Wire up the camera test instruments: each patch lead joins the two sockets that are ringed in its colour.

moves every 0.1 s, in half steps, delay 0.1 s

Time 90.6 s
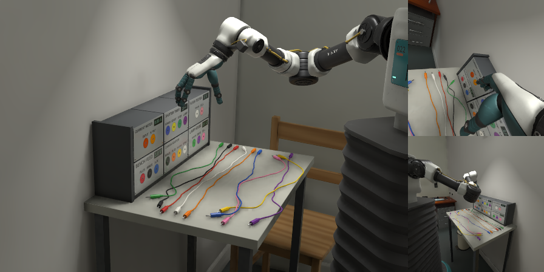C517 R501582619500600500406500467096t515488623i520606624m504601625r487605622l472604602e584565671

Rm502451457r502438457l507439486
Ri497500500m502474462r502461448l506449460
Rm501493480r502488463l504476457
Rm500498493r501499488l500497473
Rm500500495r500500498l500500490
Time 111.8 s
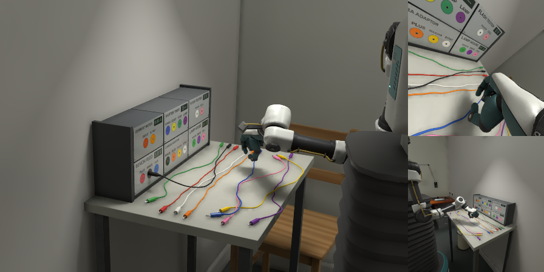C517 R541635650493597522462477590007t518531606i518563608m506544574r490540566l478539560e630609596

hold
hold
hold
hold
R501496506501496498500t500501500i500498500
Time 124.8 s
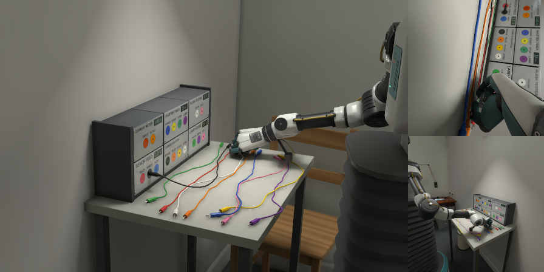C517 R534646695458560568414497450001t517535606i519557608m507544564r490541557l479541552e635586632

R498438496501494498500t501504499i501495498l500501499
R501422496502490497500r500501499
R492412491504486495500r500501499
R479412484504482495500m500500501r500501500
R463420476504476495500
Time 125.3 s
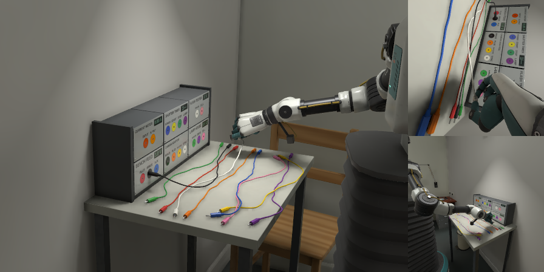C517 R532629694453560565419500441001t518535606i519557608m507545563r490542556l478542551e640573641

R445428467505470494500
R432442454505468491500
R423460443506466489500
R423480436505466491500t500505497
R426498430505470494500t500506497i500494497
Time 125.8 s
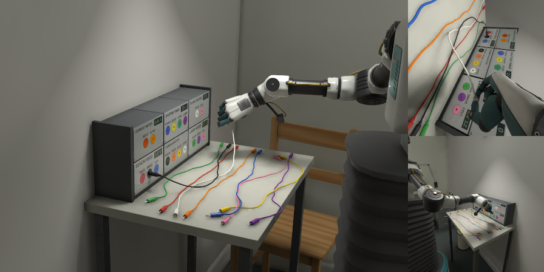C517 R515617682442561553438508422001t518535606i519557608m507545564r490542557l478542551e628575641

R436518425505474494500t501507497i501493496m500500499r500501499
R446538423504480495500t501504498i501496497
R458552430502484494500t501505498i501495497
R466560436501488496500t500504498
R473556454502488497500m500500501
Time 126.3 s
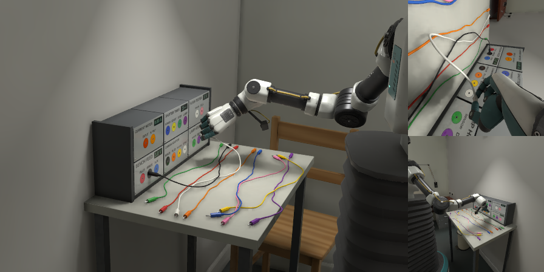C517 R502627665436563544453513413001t518535606i518557608m507545563r490543556l478542551e613588628

R476546472502488497500i501496498r500500501l500500501
R480532487502488497500
R482516497502490497500
R490506500501494498500
hold
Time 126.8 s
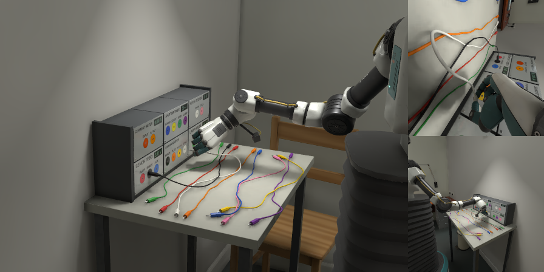C517 R497635661434564540461516409001t517535606i519557608m507545564r490543557l478542552e603590623

hold
hold
hold
hold
R504496501
hold
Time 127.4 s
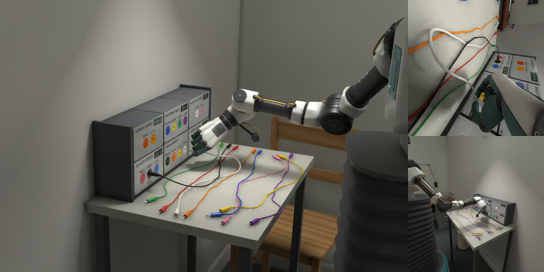C517 R497635661434564539461516409001t517535606i519557608m507545564r490543557l478542552e603590623

hold
hold
R496496499502496504500
R492496501504496505500
R488496503504496508500
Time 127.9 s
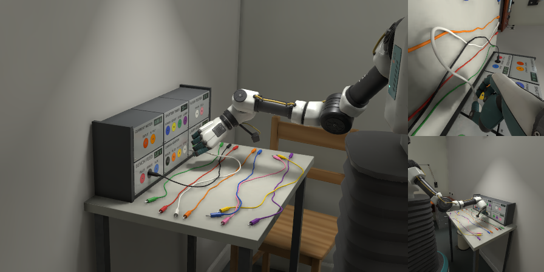C517 R496635662432562539462516409001t517535606i519557608m507545564r490543557l478542552e603589623

R488496503502496507500
R489496504
R490496503
R493496499
R496496499
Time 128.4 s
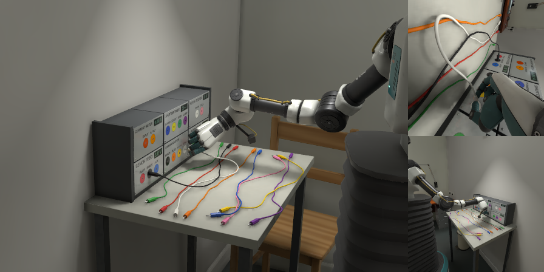C517 R493635663429559538464516408001t517535606i519557608m507545564r490543557l478542552e599588623

hold
hold
hold
hold
R497496498t501506498i501494497
R494494498t501507497i501493496r500500499
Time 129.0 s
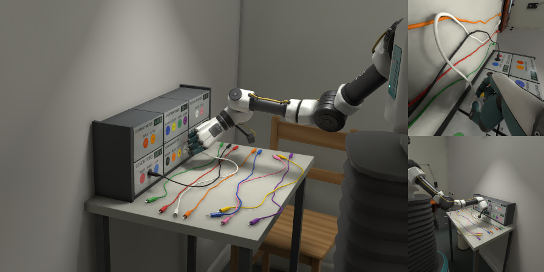C517 R493635664429559538464516408001t517535606i519557608m507545564r490543557l478542552e598587623

R490494500m500500499l500500499
R492494501t501509496i501491495
R493496502t501511495i502490494
Rt501512494i502489494
R497496500t501514493i502488493
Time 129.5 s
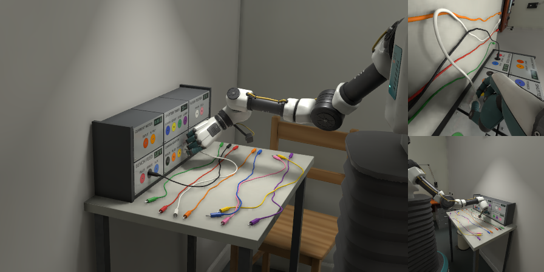C517 R491635664429560538464516408001t518535606i518557608m507545563r490543556l478542551e596586623

Rt502515492i503486492
R498496499i501486491
hold
hold
R500496497t502513493i502487492
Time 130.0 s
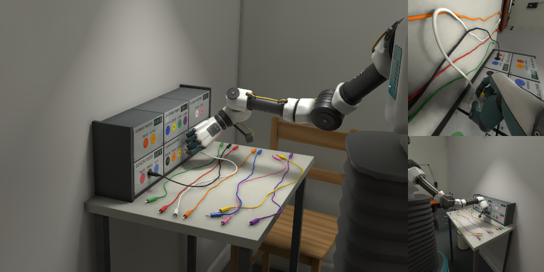C517 R491635664429559538464516408001t518535606i520557608m507545563r490543556l478542551e596586623

R502496497t500506497i500494497
R506496495t500499500i501500500
R513498493t500497500i501503500
R524500488t500496501i500504500
R535502484t500502500i500497499m500499512r500497510l501497509
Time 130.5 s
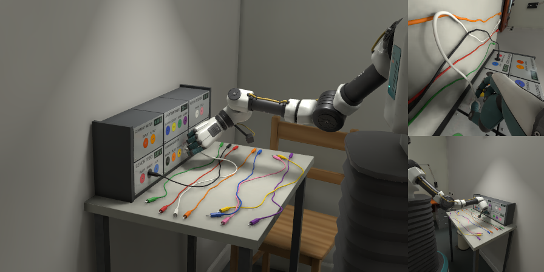C517 R493635663429560538464516408005t518532606i519559608m507545563r490543556l478542551e600588623

R532500485t500507498i500493497m500499510r500497508l501498507
R521498489t501511496i501490496m500500504r500499503l501500503
Rt500503500i500496501m500500503r500500503l500500502
Ri500498502
Rt500496501i501497501
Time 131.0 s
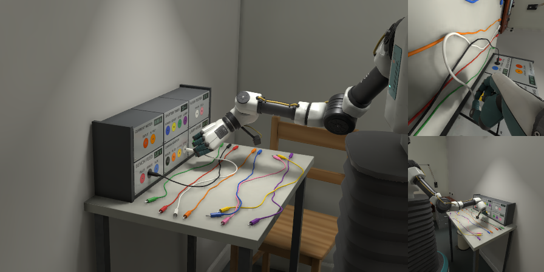C517 R498636661429560538464516408000t518537606i519552608m507543573r490540565l478539559e606590624

R500496497i501496499
R497496500t500504498i500497498m499500499r500500499
R494496501t501511495i501494495m500500497r500500497l501501498
R492494501t501514493i502491493
R488494503m500500497r500500497l501501497
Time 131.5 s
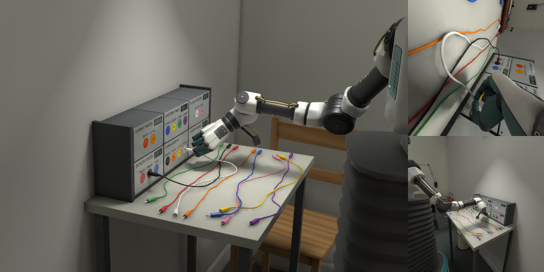C517 R497636661429560538464516408000t518537606i519550607m507544572r490540564l479540558e605590624

R484492505m500500497r500500497
R479492504502500501500m500500497r500500497l500500498
R476492504t501512494m500500497r500500497l500500498
R475494506m500500497r500500497l500500498
Ri502490495m500500497l500501498
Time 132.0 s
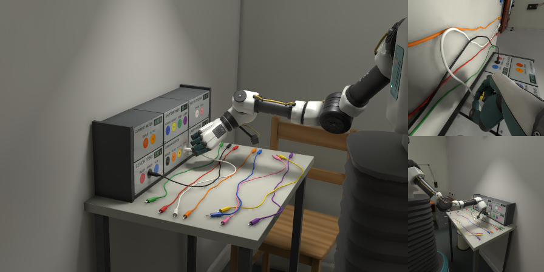C517 R496636662429560538464516408000t518537605i520550606m507544567r491540559l479540554e601589623

Rt501512495m500500497r500501498l500501498
Rm500500497l500501498
Rm500501498r499501498
Rr499501499
R488494503t501510496i502492496
R497496500t500504498i500500499m500501503r500500502l500500502
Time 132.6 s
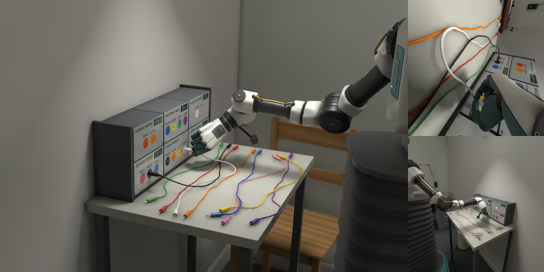C517 R496636662429560538464516408000t518537605i520550606m507545563r490541557l478541551e601589623

R502496497t500498501i499508501m500497506r500499505l501497505
R505496496t499495502i498511502m500499506l500498504
R505494494t499494502i498511502
R505488494t499494502i499505501m500500502r500500502l500500502
R508478493500502500500t500498500i500501500m499500502r500500502
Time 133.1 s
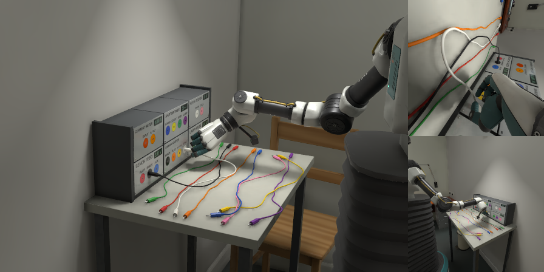C517 R496635661429559538463516408006t517531607i518563608m507543570r490540562l478539557e604589624

R511466493498508499500i500499500m499500504r500500502
R516460495497516498500t500501500m500500502r500500502l501500502
R524458501497524498500t500501500m500500502r500500502
R534468511495532496500r500500502
R540478521495536496500l500500501
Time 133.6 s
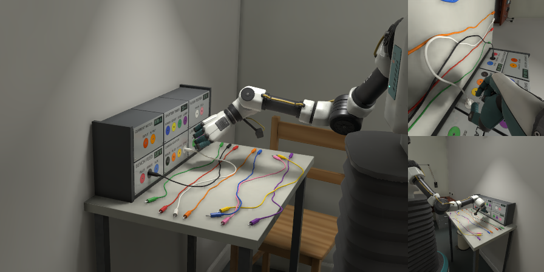C517 R501628663437562547450515415005t517532607i518562608m506543573r490540565l479539559e613591626

R542488527494538495500
R543492533494540495500
R544496534492540497500
R544498534494540498500
R544500534495540496500
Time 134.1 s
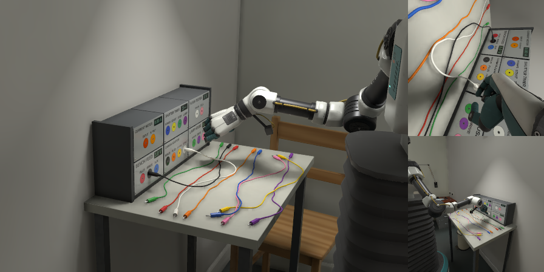C517 R513627672458567561425512435005t517532607i518562608m506543574r490540566l479539560e623591627

R544500532494540495500
R545502533494540495500
R544502534494540495500
R544504534494540495500
R543504533494542495500
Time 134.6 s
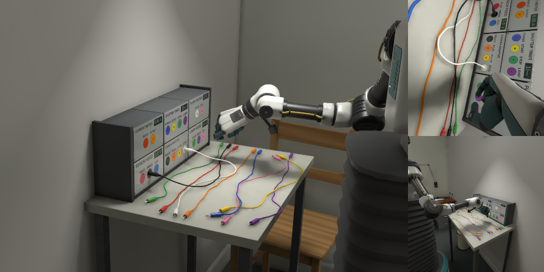C517 R524628681483572567408513463005t517532607i518562608m506543574r490540566l479539560e627590628

R544506534494542495500
R544506534494540495500
R544506534494540495500
R544506534494540495500
R543506533494540495500
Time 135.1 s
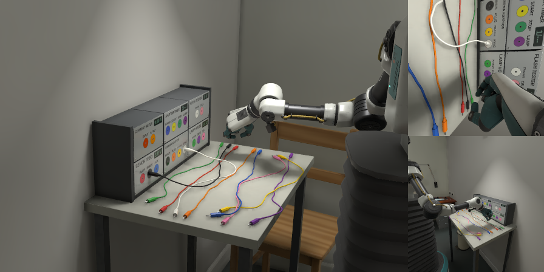C517 R536631690509576564401515496005t517532607i518562608m506543574r490540566l479539560e628589629

R544508534495540494500
R543512533495540494500
R543514533494540495500
R536516528494536495500
R531522522495534496500
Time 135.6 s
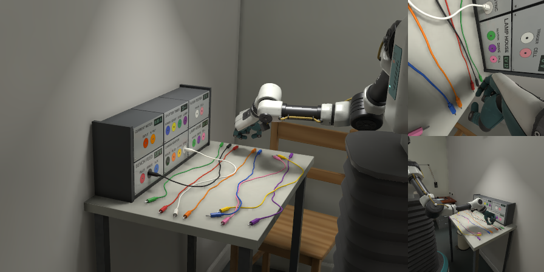C517 R549635699534579551407521530005t517532607i518562608m506543574r490540566l479539560e625589629

R520524513497526498500
R511522506497518498500
R503512502500510497500
hold
hold
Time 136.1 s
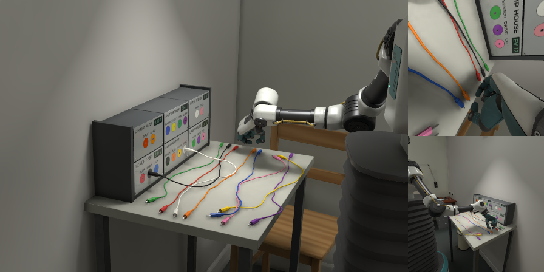C517 R551640700542579545412523541005t517532607i518562608m506543574r490540566l479539560e620591627

hold
R501504496
R500514497
R500526497499498502500
R500528497
R500524497
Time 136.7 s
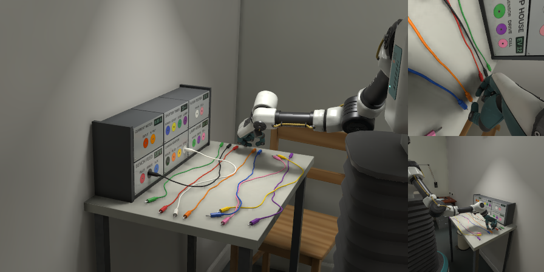C517 R551644700541579546411523540005t517532607i518562608m506543574r490540566l479539560e619592625

R500514497
hold
hold
hold
Rt500504500i501495500
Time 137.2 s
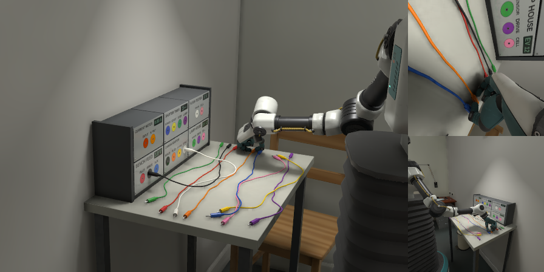C517 R551647700541579546411523540005t517532607i518562608m506543574r490540566l479539560e618593624

hold
Ri501495500
Rt500502500i500495500
Rt500498499i500499499
Rt500501498i500497498m500500499r500500499l500500499
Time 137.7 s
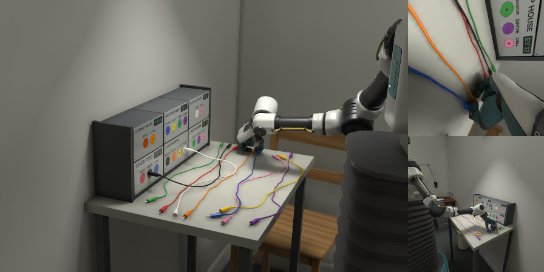C517 R551646700541579546411523540000t517535607i518557609m506543574r490540566l479539560e618593624

Rt501504497i501496497m500500497r500500497l501500497
Ri501495497m500500497
R498496496t501505497i501494497m500500497r500500497l501501497
R494496495m500500497r500500497
R485496493t500506497m500500497l500500498
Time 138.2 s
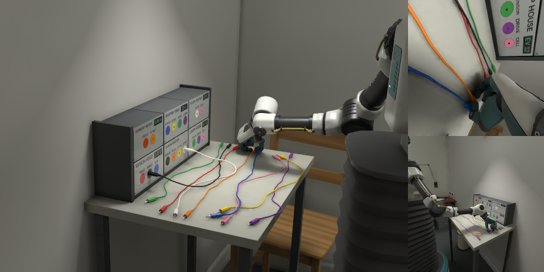C517 R550647700541579546411523540000t518534606i519556608m506543570r490540562l479540556e618593624

R476494492m500500497r500500497l500500498
R470496490
R466496489m500500497r500501497l500501498
R471498488
R479496491
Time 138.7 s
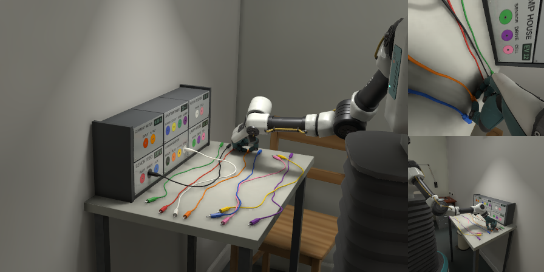C517 R544647698541579546411523540000t517534606i519556608m506543565r490541558l478540553e610593621

R488498493m500501498r500501498l500501498
hold
Rt500503499i500497499m500501500r500501500l500500499
Rt501500500i500499500m500499501r500499501l500499501
Rt500498500i500502500
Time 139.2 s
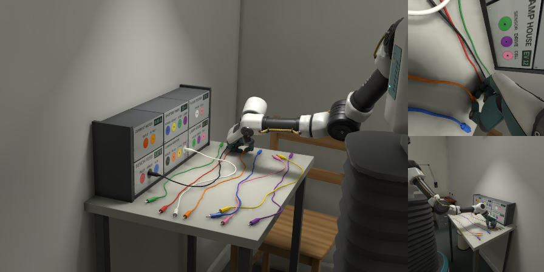C517 R541647697541579546411523540001t517534606i519556608m506544564r490542557l478541551e608593620

Rt500495500i499505500
Rt500495501
R501496498t500498500i499505500m500500501r500500501l501500501
hold
Ri500503500
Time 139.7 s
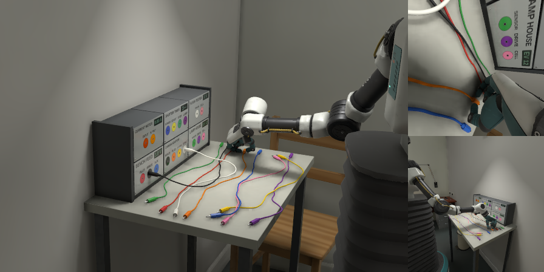C517 R541647697541579546411523540007t517530607i518561608m506543565r490541558l478540552e608593620

hold
Ri500502500
hold
hold
hold
hold
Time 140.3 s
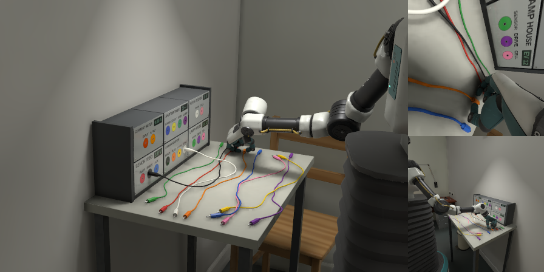C517 R541647697541579546411523540008t517530606i518563607m506543565r490541558l479540553e608593620

R501498498i499500501
hold
hold
hold
R501498498
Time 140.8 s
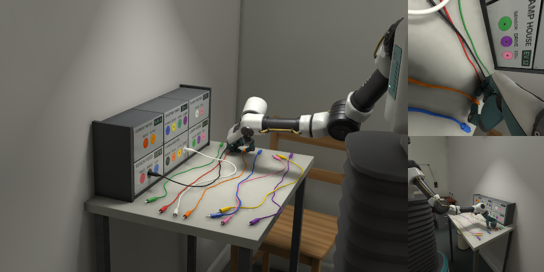C517 R541647697540579546411522540008t517530606i518563608m506543565r490541558l479540553e608593620

R501494498
R501486498
R501474498504498501500i500500501
R501460498510494503500i500499500m500500503r500500502l500500502
R502456497515490507500t500501500i500500499m500500506r500498503l501498503
R505458496521486509500m500500506r500500506l501498503
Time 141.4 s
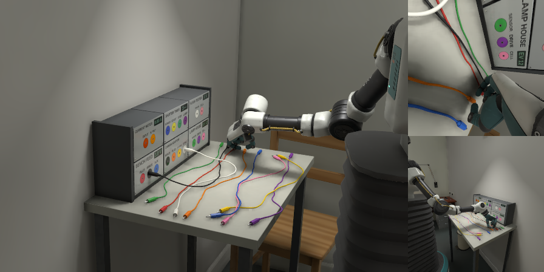C517 R541642698538578550410520538008t517530606i518563608m506543567r490541560l479540554e612594622

R505468496527482511500m500500505r500500504l500498503
R505478496530480513500m500500502r499501503l500500502
R504492495530480513500m500501502r499500502
R502504497529482512500r500500502l500500501
R501514498523484510500l500500501
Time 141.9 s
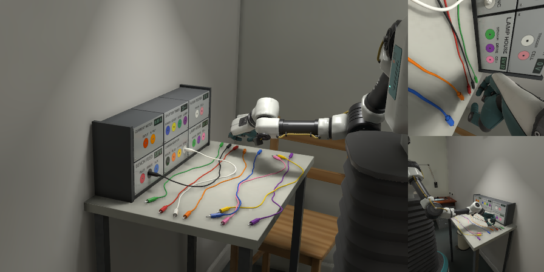C517 R542636698522567571404503527007t518531606i518564607m506543573r490540565l479539558e626596621

R501518498515488507500m500500501l500500501
R502514497l500501501
R500506497504498501500
hold
hold
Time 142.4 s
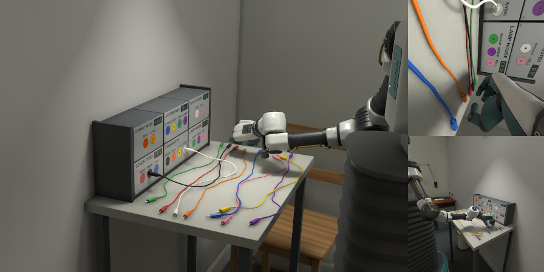C517 R542640698514560579402497520007t518531606i518564607m506543574r490540566l478539559e628597620

hold
R500502497500498500500
R500508497
R501518498499498502500
R500524500499498502500
R500524497
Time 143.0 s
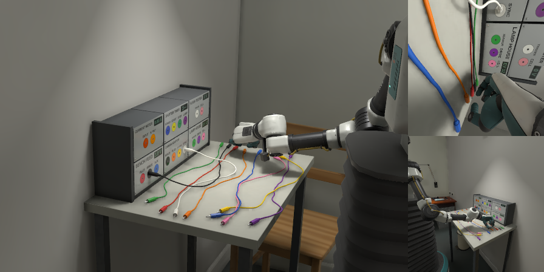C517 R541643698512560579402496518007t518531606i518564607m506543574r490540566l478539559e627598619

R500520497500498500500
R500512497
R501508498
hold
hold
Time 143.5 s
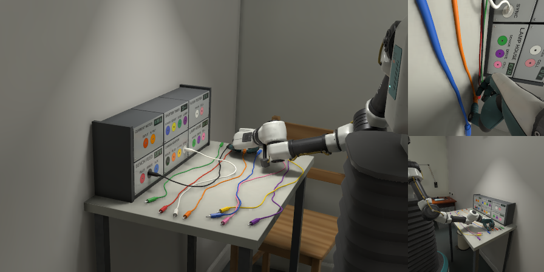C517 R541647698512560579402496518007t517531606i518564607m506543574r490540566l478539559e626598618

hold
Rt501504500i501495500
Rt501504501
Ri500495500
Ri500495500
Rt501497500i500499500
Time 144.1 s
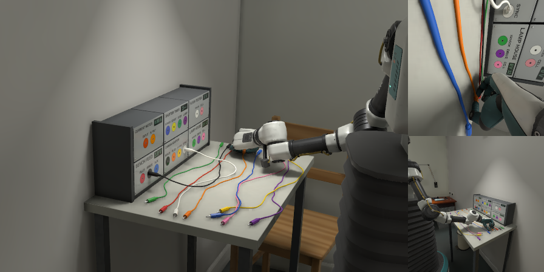C517 R541647698512560579402496518001t517535606i518559608m506543574r490540566l478539559e626598618

Rt501500499i500498499m500500499r500500499
Rt501503498i501497498m500500497r500500497l501500497
Rt501505497i501496497
Rt501504498m500500497r500500497
Rt501505499i501494498m500500497r500500497l501500498
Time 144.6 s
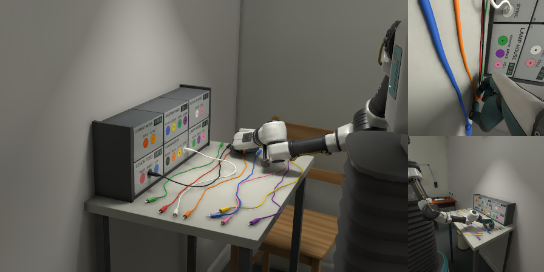C517 R541647698512560579402496518001t517535605i519558607m506543571r490540563l479539557e626598618

R500498497m500500497r500500497l501501498
Rm500500497r500500497l500500498
Rt501505498i501494497m500500497r500500497l500500498
Rt501507497i501493496m500500497l500500498
R501494498t501509496i501491495m500500497r500501498l500501498
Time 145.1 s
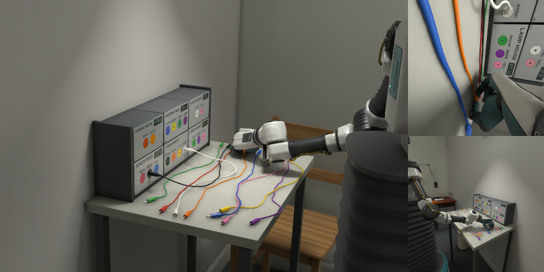C517 R541647698512560579402496518001t517535606i519557608m507544566r491540559l479540554e626598618

R501488498i502491495
R500470500501494498500t501508497i501492496m500501498r499501499l500501499
R498450499501488498500t501505498i501495497r499501499l500501499
R500430497501482496500t501504498i501495498m500501499
R498418496501478496500r500502499
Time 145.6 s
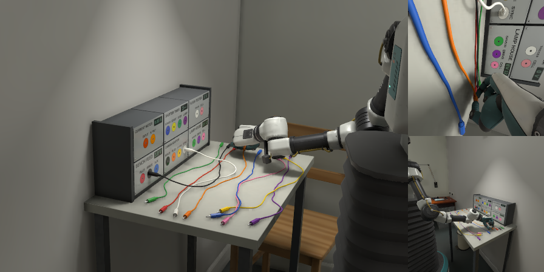C517 R541641698508560579401497513001t517535606i518557608m507545563r490541557l478541551e631595622

R492416491501472496500
R481424482501468496500
R467436474502464494500
R457448467502462494500
R451456462502460494500
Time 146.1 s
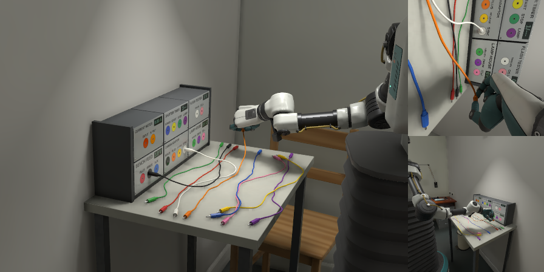C517 R536623695489559580401501486001t517535606i519557608m507545563r490543556l478541551e638585632

R449462458501460493500i501495497
R447466454501460493500t500504498
R445472450499460494500t500505498
R444478444501460496500t500506497i501494496
R443482440502460494500t500507497i501493496
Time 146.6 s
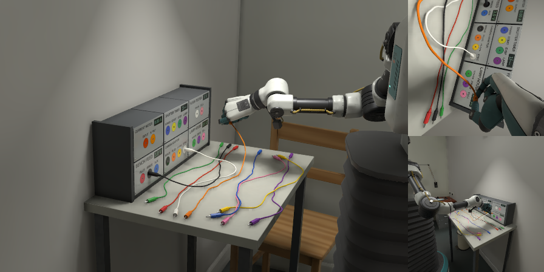C517 R522615684466560573412507454001t517535606i519557608m507545563r490543556l478541551e633583635

R443488433502460494500t501508496i502492495
R441494429501462493500t501509496i502491495
R440504421501464493500
R440510418501466496500
R445520414501472496500
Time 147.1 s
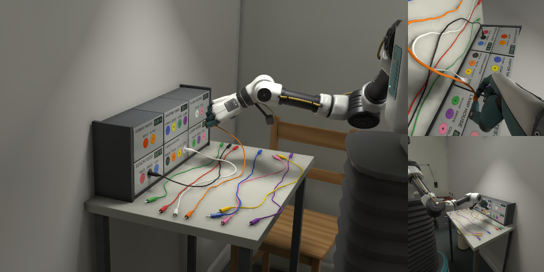C517 R507615666448561560431512428001t517535606i519557608m507545563r490543556l478541551e620590628

R451530414501476496500
R457542416500482497500t501506497i501493496
R462548422501484498500t500504498i500496497
R466552436501484498500
R472550455500482497500
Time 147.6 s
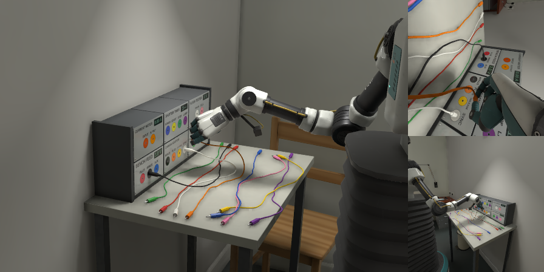C517 R495625646439562550446514417001t517535606i519557608m507545563r490543556l478541551e607599612

R476544479500480497500
R482534494501478496500i501495497
R487522500501482498500
R492512501501488498500i501495498
Rm500500501
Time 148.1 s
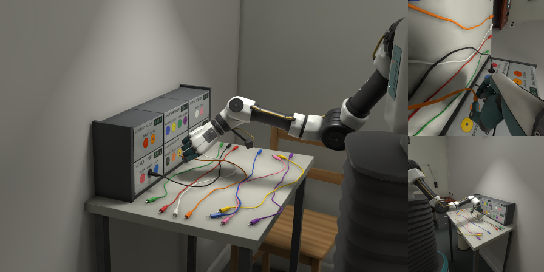C517 R489635642434563540460515410001t517535606i518557608m507545563r490543556l478541551e600597611

R500498497500498500500
hold
hold
hold
hold
